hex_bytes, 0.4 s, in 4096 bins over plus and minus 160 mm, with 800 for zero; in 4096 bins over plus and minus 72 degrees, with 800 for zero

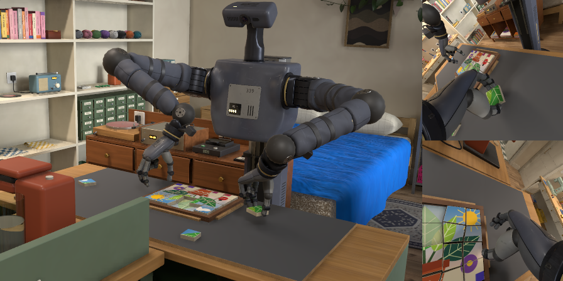R -152 478 1562, 7 99 9, -91 10 -41, 59, tips 15 10 124, 24 84 126, 7 84 125, -10 40 64, -21 39 59. L 145 480 1335, 2 100 3, 49 2 -87, 40, tips 15 -20 124, 24 -75 125, 7 -75 125, -10 -40 59, -21 -41 54. Base. Camera 540, 1 22 98, 100 -3 0

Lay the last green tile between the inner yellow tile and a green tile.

452BF47DD7CA839B906268008008008008008008008008008017FF8128008008005AC3877F084F84BAAEBC88008008008008008008008008008007F97F07FC7F47E2800800800
